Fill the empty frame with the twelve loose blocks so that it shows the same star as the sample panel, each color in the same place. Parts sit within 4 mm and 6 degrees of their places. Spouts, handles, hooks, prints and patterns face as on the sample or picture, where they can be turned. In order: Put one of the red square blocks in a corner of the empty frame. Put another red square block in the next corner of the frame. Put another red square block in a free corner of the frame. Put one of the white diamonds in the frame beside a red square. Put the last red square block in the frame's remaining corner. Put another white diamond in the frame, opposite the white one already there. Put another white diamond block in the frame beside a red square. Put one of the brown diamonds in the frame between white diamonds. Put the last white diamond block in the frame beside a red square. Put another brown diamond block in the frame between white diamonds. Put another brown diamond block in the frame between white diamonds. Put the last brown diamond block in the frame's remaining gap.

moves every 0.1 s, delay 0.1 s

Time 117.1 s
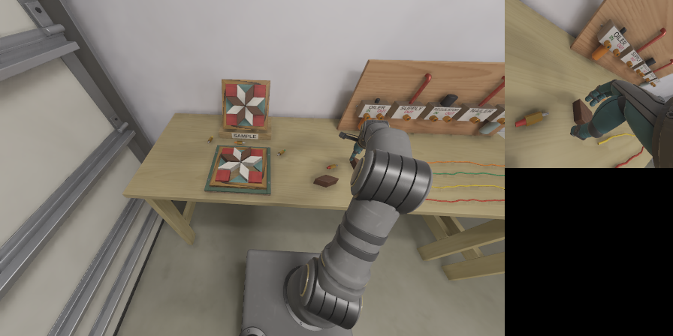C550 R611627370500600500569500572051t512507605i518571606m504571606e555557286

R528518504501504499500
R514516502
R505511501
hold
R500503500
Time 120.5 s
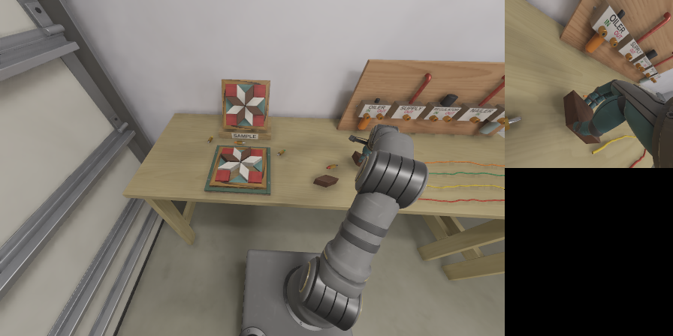C550 R619631372500600500570500572035t512514604i518562606m504562606e561562290

R438474497499489500500
R432486497499489500500
R429493497499488500500
R428497497500488500500
R428498497500488501500
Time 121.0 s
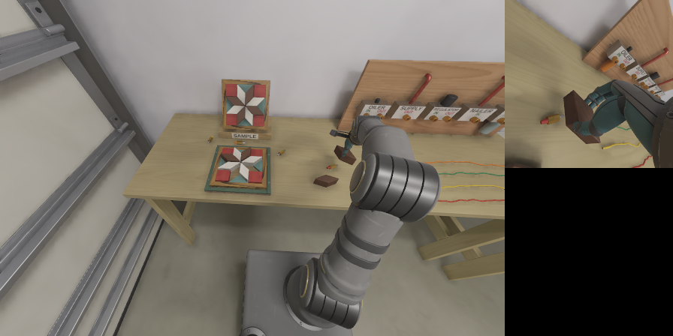C550 R594622371501600500558500582035t512514604i518562606m504562606e551553280

R429499496500489501500
R429499496500489501500
R429499497500489500500
R429498497500489500500
R429498497499489500500
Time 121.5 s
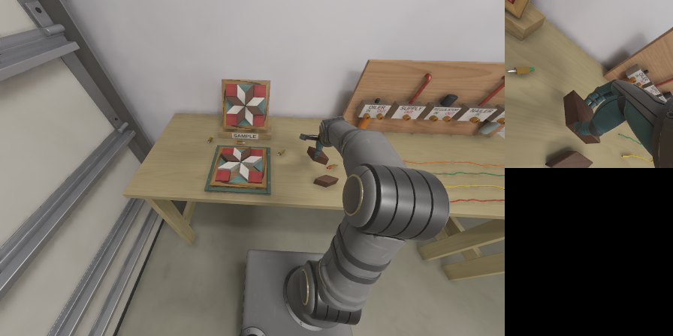C550 R564622370500600501544499590035t512514604i518562606m504562606e543549272

R429498496499489501500
R428499497499488501500
R429499497500488501500
R429499497500488500500
R429499497500489500500
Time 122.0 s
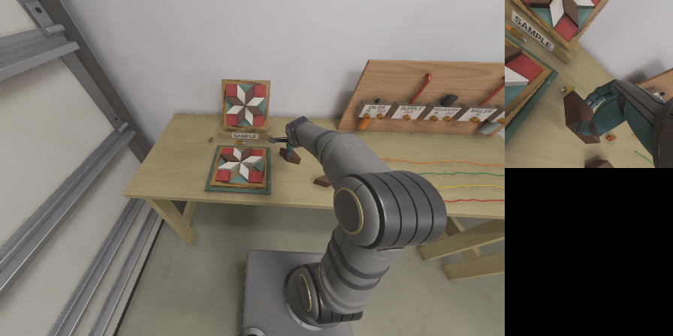C550 R535621369500600500528500596035t512514604i518562606m504562606e539548269

R429499497500489500500
R430501497500489500500
R434506497500489501500
R442511497500490501500
R458516498500492501500
